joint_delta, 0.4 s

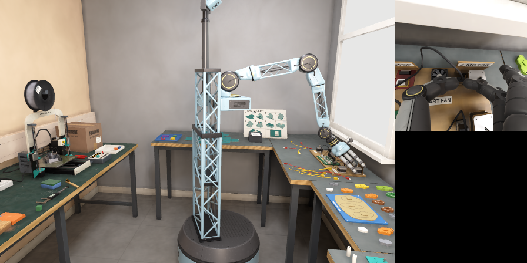R joints 20 72 -2 95 16 -30 74, 803 -338 48, 56 -38 -73, -41 -90 15, 9, tips 0 -18 158, 30 94 176, 0 15 161, -30 94 176. Torso joints 738. Base. Camera -507 -1774 635, 19 96 -21, 98 -19 0

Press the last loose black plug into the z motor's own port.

R471512472491529500495491t500518489i500500500m500470480r500500500 T499 B500500500
